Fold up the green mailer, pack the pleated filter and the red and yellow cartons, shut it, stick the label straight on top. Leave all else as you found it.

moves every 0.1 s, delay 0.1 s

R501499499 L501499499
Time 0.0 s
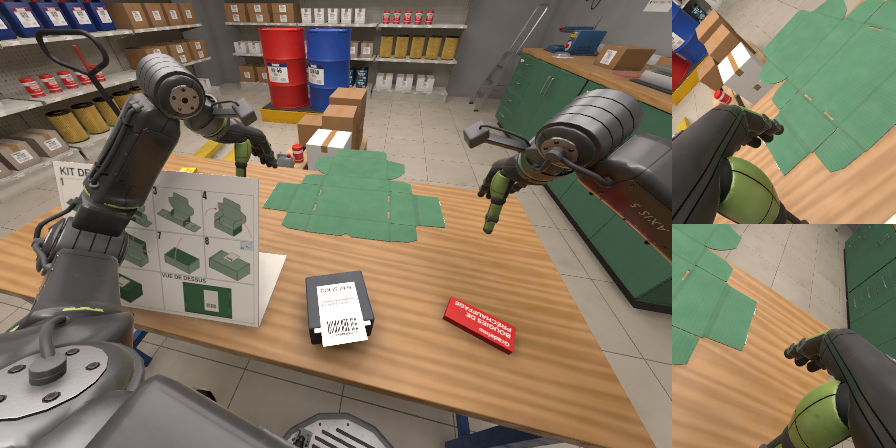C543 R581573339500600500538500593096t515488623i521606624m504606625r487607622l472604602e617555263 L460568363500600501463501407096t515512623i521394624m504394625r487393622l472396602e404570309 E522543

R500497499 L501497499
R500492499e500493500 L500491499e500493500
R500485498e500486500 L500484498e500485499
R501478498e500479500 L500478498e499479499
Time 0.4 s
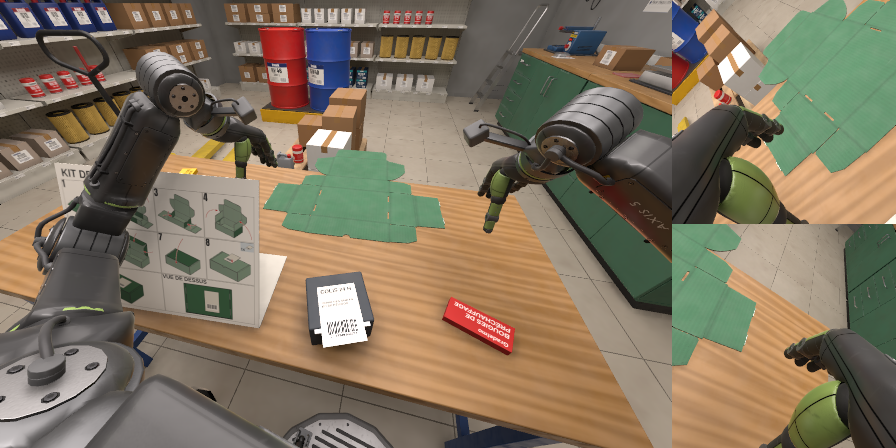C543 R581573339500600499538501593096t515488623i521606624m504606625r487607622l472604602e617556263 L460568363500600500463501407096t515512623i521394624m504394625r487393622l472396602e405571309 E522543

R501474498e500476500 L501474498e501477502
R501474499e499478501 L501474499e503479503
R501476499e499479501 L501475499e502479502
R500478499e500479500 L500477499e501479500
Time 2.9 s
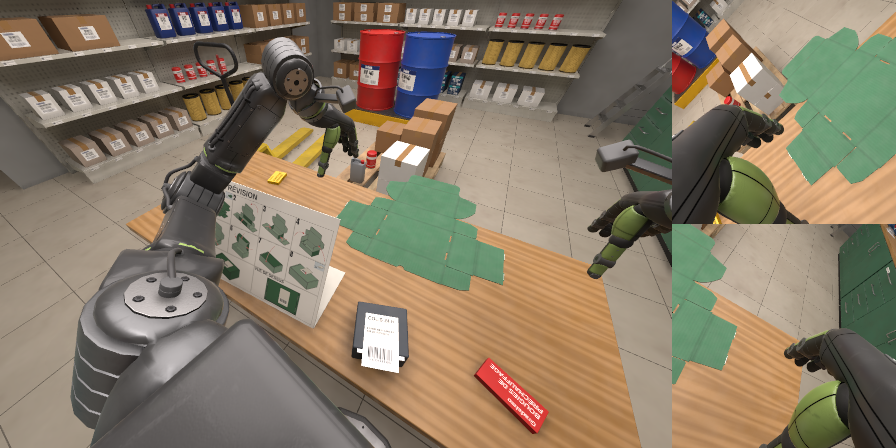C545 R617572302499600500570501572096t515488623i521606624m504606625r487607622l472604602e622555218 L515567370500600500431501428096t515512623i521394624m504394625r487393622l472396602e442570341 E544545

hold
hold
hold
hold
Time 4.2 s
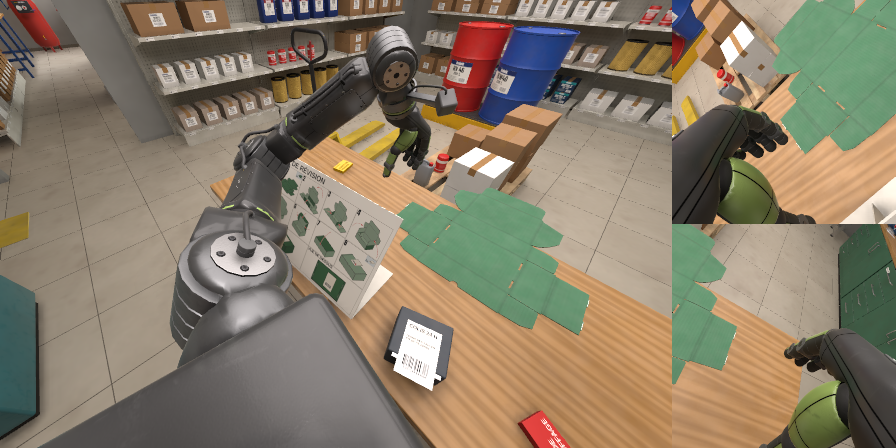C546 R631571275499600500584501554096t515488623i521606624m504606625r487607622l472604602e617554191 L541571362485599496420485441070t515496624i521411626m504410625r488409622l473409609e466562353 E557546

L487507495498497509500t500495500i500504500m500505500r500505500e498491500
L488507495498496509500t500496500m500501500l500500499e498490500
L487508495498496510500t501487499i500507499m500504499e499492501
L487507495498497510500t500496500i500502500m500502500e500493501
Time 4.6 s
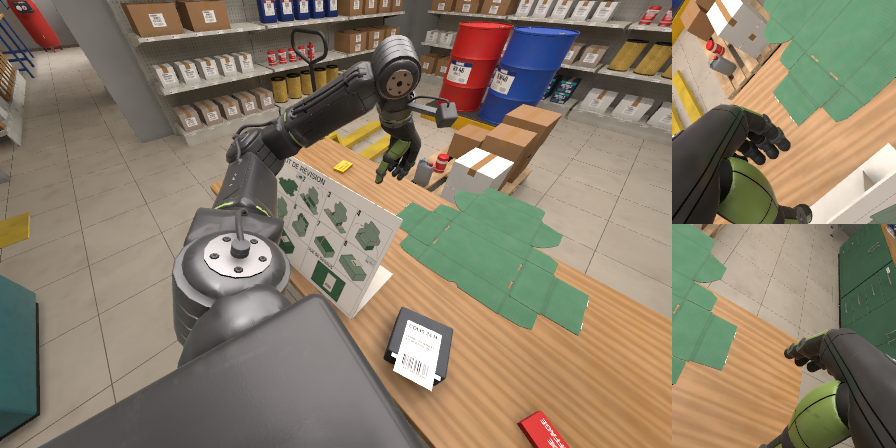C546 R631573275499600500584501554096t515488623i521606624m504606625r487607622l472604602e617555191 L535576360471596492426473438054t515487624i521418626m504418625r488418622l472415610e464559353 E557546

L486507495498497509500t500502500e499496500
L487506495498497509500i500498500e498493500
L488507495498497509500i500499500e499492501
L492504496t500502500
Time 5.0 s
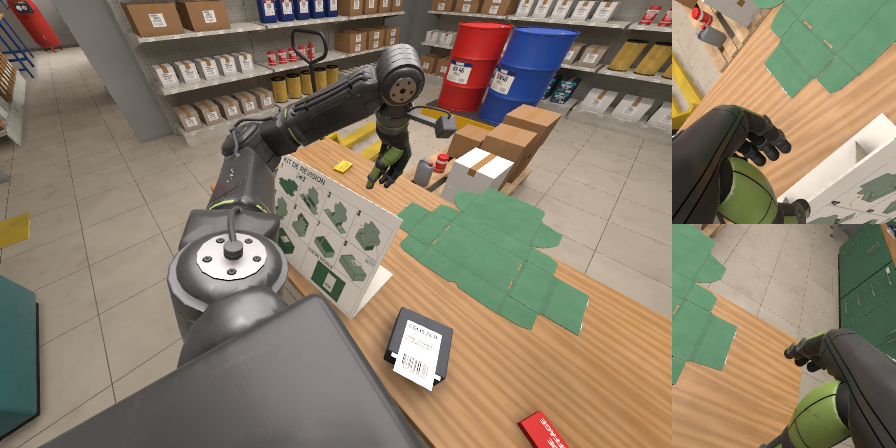C546 R631572275500600500584500554096t515488623i521606624m504606625r487607622l472604602e617555191 L528579359459590487434461436049t515485624i521420625m504420625r488419622l472417609e463556353 E557546

hold
L500497498500500500500
L500499499
L500501498t500495500i500505500m500505500r500505500l500505500
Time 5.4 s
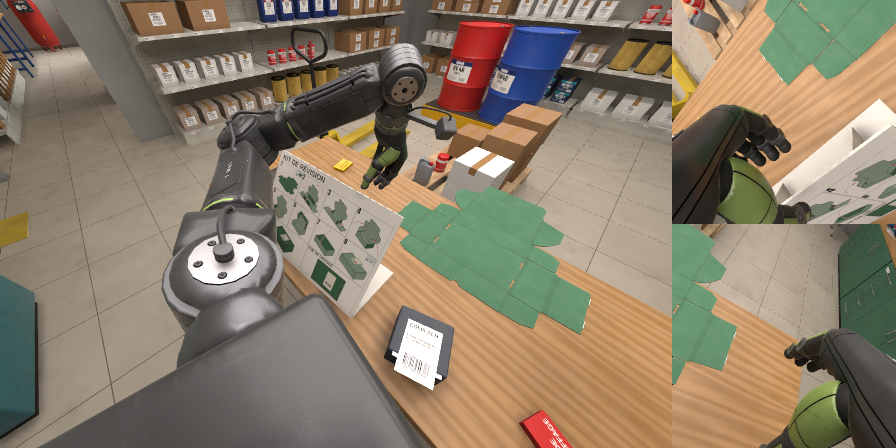C546 R632570275499600500584501554096t515488623i521606624m504606625r487607622l472604602e617554192 L526578358455588485437457435051t515486624i521420625m504420625r488419622l472417609e463553353 E557546

L497508495499500500500
R499499498 L493516491t500495500i500505500m500505500r500505500l500505500
L490519489t500496500i500505500m500504500r500505500l500505500
L490518489t500501500i500501500m500501500
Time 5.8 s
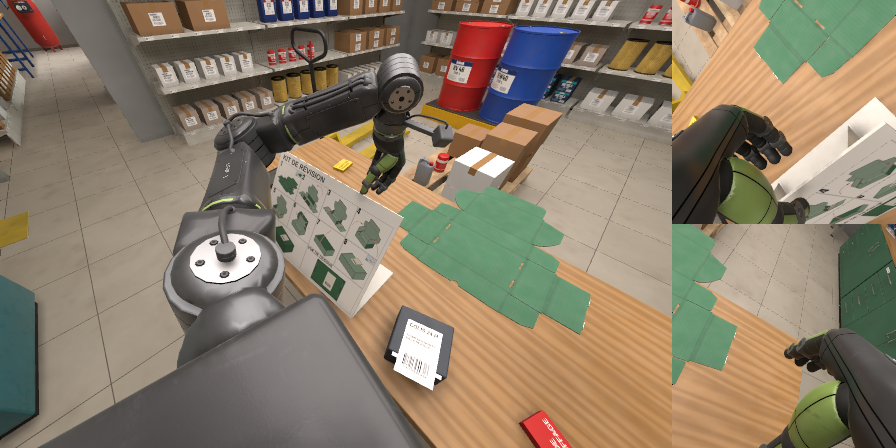C546 R631571275499600500584501554096t515488623i521606624m504606625r487607622l472604602e617554192 L525582356455588484437456436042t515482624i521424625m504425625r488424622l472422609e460554353 E557546

L491518490t500492499i500504499m500502499
L492517490t500498500i500501500m500501500
L495510493t500492499i500505500m500502500
Lt500501500i500499500m500499500
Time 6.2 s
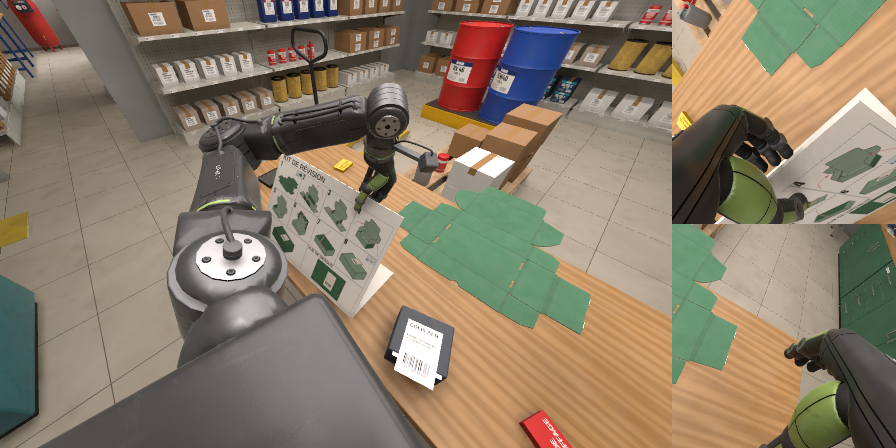C546 R631570275499600500584501554096t515488623i521606624m504606625r487607622l472604602e617554192 L522590353455588485437456436035t515478624i521428625m504427625r488427622l472425609e454555351 E557546

Li500499500m500501500
Lt500498501i500504500m500505500r500505500l500505500
Li500504500m500504500
Li500505500m500505500r500505500l500505500
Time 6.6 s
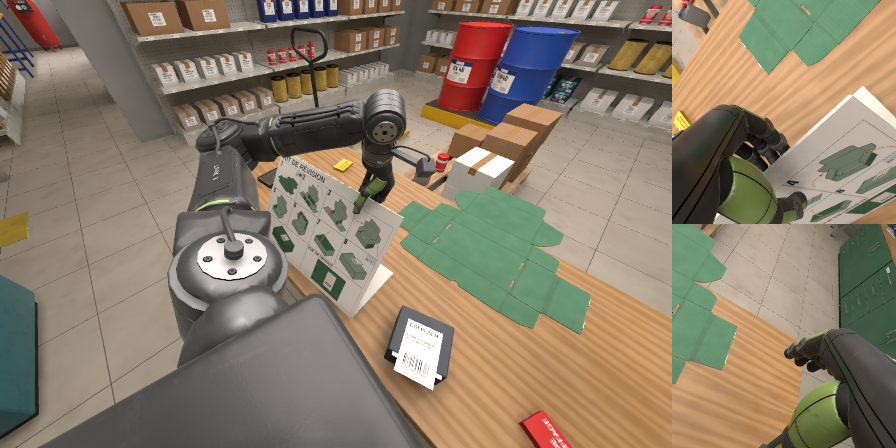C546 R631571275499600500584501554096t515488623i521606624m504606625r487607622l472604602e617554192 L521592352455588484437456436032t515477624i521429625m504429625r488428622l472427609e453554351 E557546

Lt500495500i500504500m500505500r500505500l500505500
Lt499495500i500504500r500505500l500505500
Lt499495500i500505500m500505500r500505500l500505500
Lt500495500i500505500m500505500r500505500l500505500
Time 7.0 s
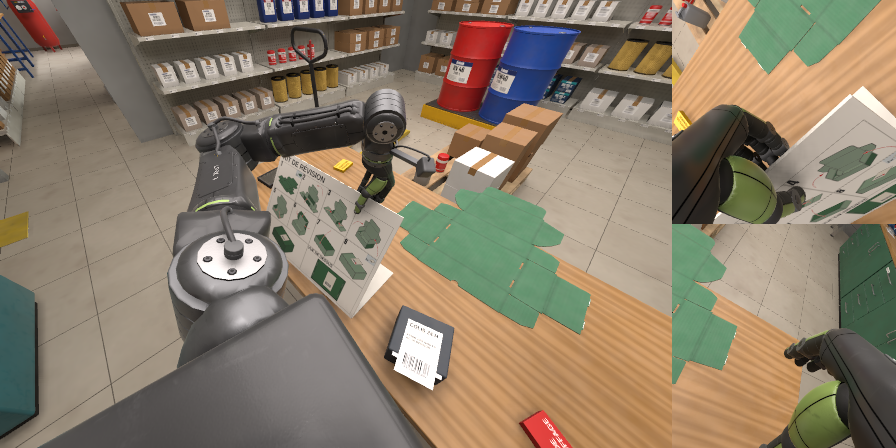C546 R631571275499600500584501554096t515488623i521606624m504606625r487607622l472604602e617554192 L521592352455588484437456436022t516472625i521435625m504435625r488434622l472433609e453554351 E557546

Lt500495500i500505500m500505500r500505500l500505500
Lt500495500i500505500m500505500r500505500l500505500
Lt500495500i500505500m500505500r500505500l501505500
Lt500495500i500505500m500505500r500505500l501505500
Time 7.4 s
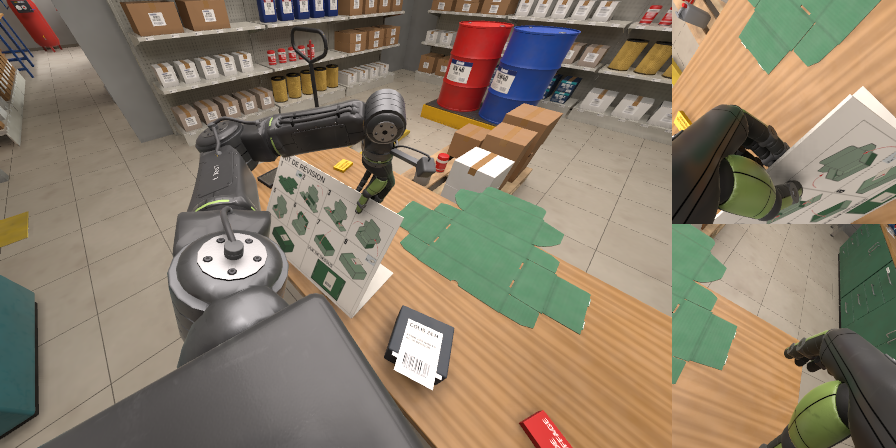C546 R631571275499600500584501554096t515488623i521606624m504606625r487607622l472604602e617554192 L521592352455588484437456436008t515465625i521441625m504441625r488442622l472440609e453554351 E557546

Lt500499500i500505500m500505500r500506500l500505500
Lt500500499i500505500m500505500l500504500
Lt501492498i500502499m500501500r500504500l500504500
Lt502478492i499508496m500503498r500504498
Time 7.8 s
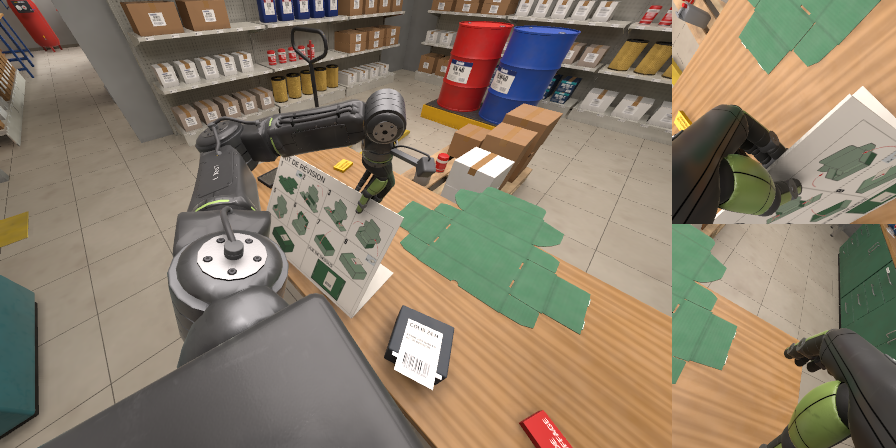C546 R631571275499600500584501554096t515488623i521606624m504606625r487607622l472604602e617554192 L521591352455588484437456436001t515464625i521447626m504447626r487447622l472446609e453555351 E557546

L499499498t504465483i499514492m500506495r501505498
Lt505461479i499517491m501508495r501507497l501503499
hold
Li498517491m501509495
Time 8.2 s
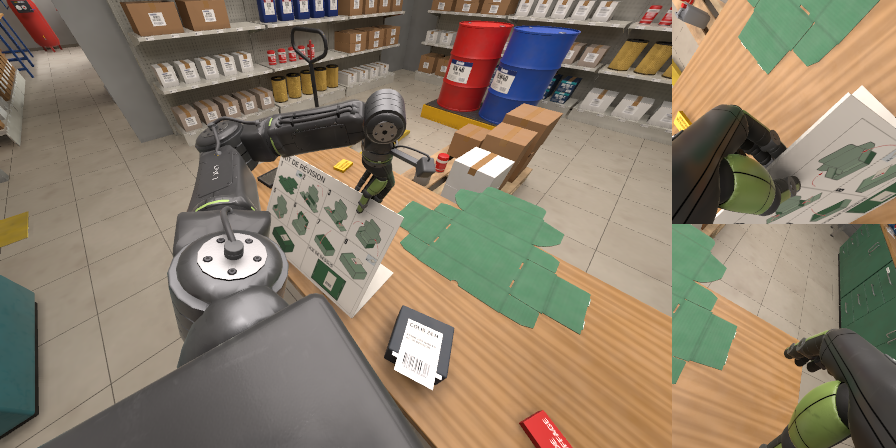C546 R631571275499600500584501554096t515488623i521606624m504606625r487607622l472604602e617554192 L521592352455588484437456436000t515460624i522449624m504448624r487448622l472447610e453554351 E557546

Li500518491
Lr502508496
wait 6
Li500517492m499508496l502504499
L500498498
hold
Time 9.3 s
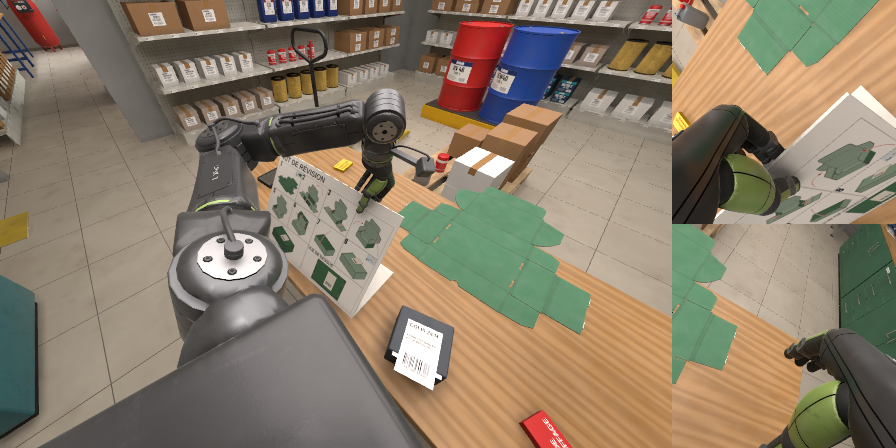C546 R631571275499600500584501554096t515488623i521606624m504606625r487607622l472604602e617554192 L521592352455588484437456436000t515460624i520449624m505448624r487448622l472448610e453554351 E557546

hold
L499498498i501519491
hold
L498497499
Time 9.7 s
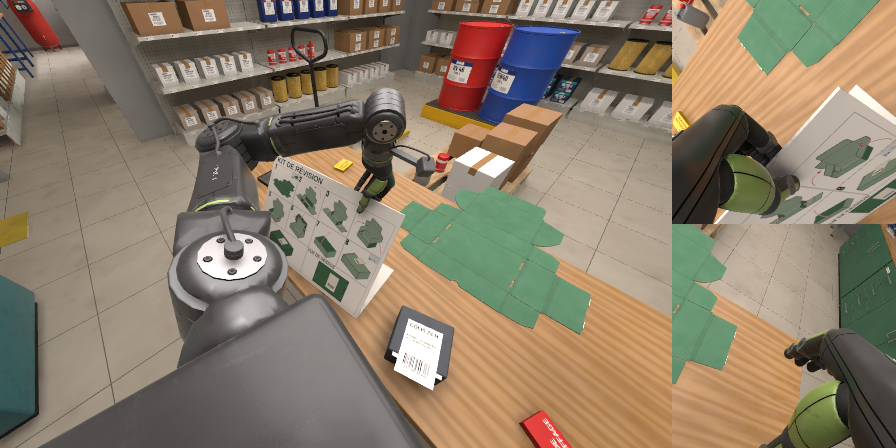C546 R631571275499600500584501554096t515488623i521606624m504606625r487607622l472604602e617554191 L521591352455588484437456436000t515460624i519448625m503448624r487449622l471449610e453554351 E557546

L492492501
L483487504501501501500
L470489508501502501500
L461494511501503500500t505465481i500520490r501505497l500499500
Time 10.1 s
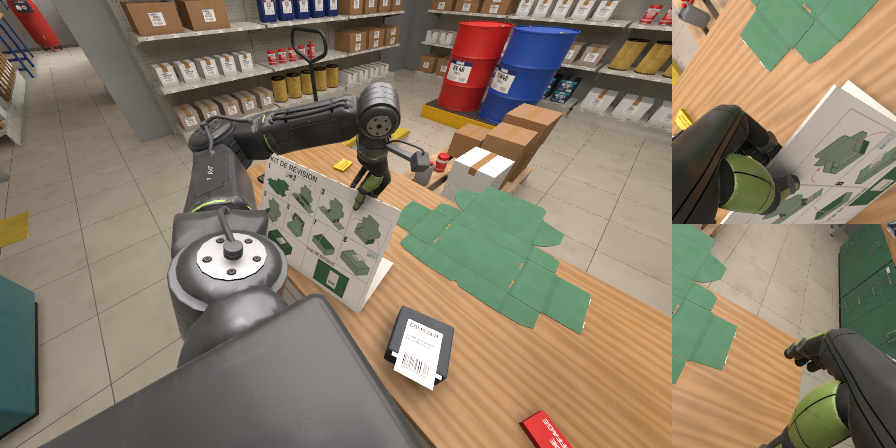C546 R631571275499600500584501554096t515488623i521606624m504606625r487607622l472604602e617554191 L518590352455588484437456436000t515459624i519447625m503448624r487449622l472450609e449553349 E557546

L457497513500504500500
L457498515500504501500
L460498520
L464498523501501500500
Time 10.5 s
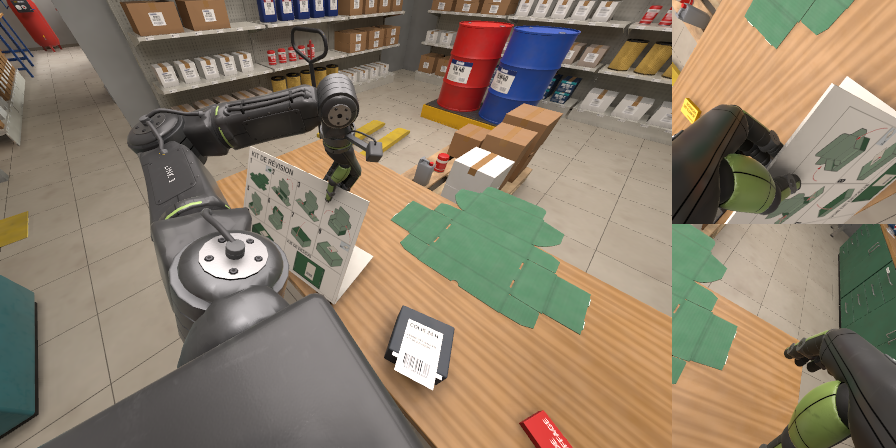C546 R631570275499600500584501554096t515488623i521606624m504606625r487607622l472604602e617554192 L500588359454588487434456440000t516459624i522447625m503448624r488450621l473450609e432546339 E557546

L466499528t502465480i498519490m502507496r501504498l500501500e481494482
L467498530e487498487
L467498531500501501500
L468498531i499521490
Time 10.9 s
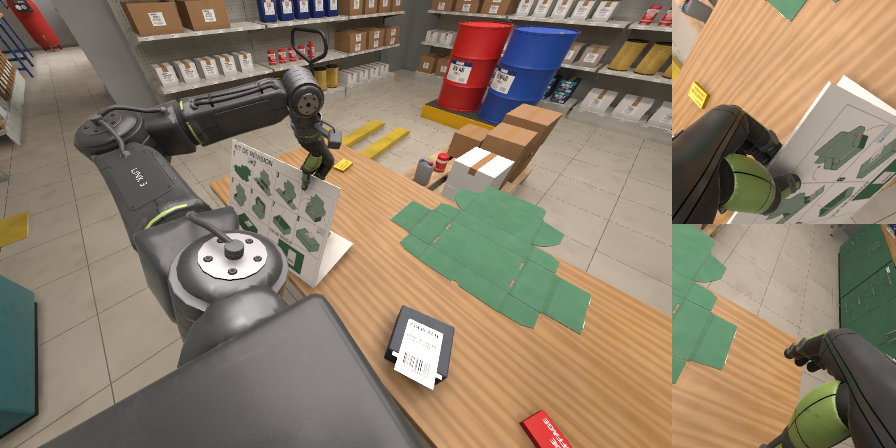C546 R632571275499600500584501554096t515488623i521606624m504606625r487607622l472604602e617554192 L485588371454588488433456440000t516459624i520446625m504448624r488450621l473451609e423543331 E557546

L468499531
L468498530501500500500
L467498530
L468498530
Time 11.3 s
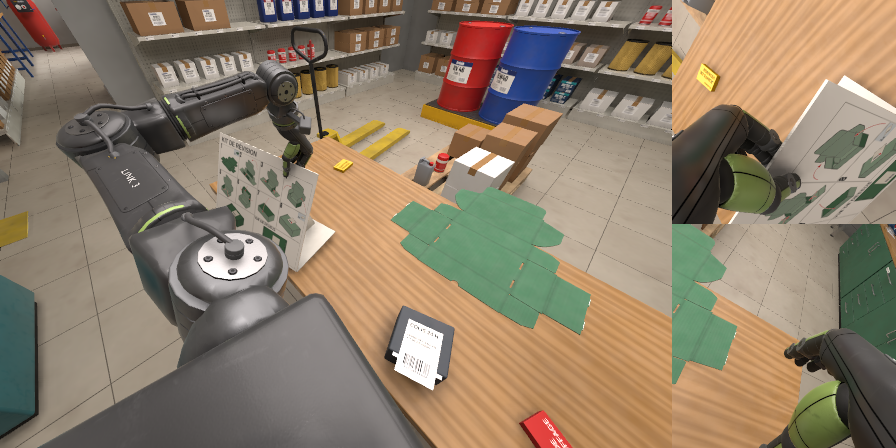C546 R632571275499600500584501554096t515488623i521606624m504606625r487607622l472604602e617554191 L470588385453588487433456441000t517459624i522446625m505448624r488450621l473451609e421542328 E557546

L468499531
L469499530
L468498531
L470499529
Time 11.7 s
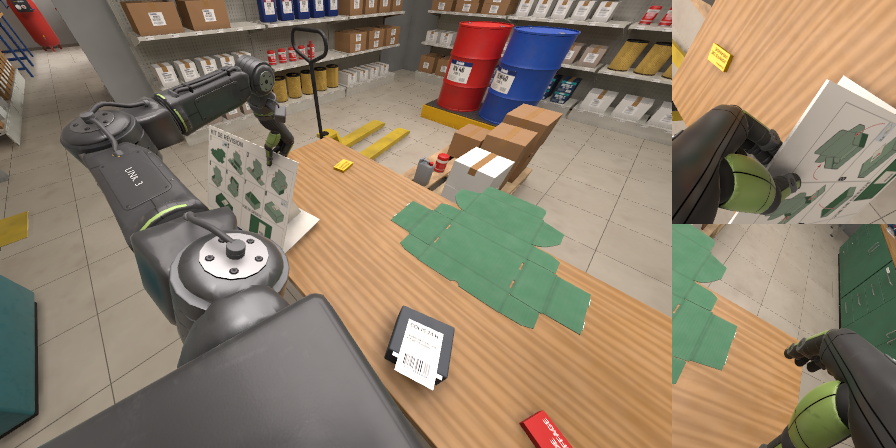C546 R632571275499600500584501554096t515488623i521606624m504606625r487607622l472604602e617554191 L458588398454588488433456440000t517459624i522446625m505448624r488450621l473451609e422542330 E557546

L478504520
L487508511t501466481r500503499l500499500
L495505503
L498501499
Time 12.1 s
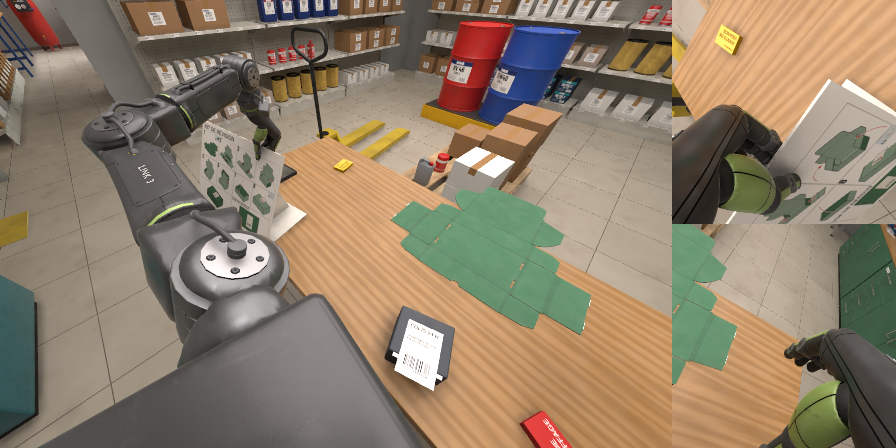C546 R632571274499600500584501554096t515488623i521606624m504606625r487607622l472604602e617554191 L447590409454588488433456440000t517459624i522446625m505448624r488450621l473451609e425544333 E557546

hold
hold
L500500499t500473487i498516493m500506497l500501500
Lt500491497i499505498m500502499r500501499l500501500
Lt500501500i499499500m500499500r500499500l500499500
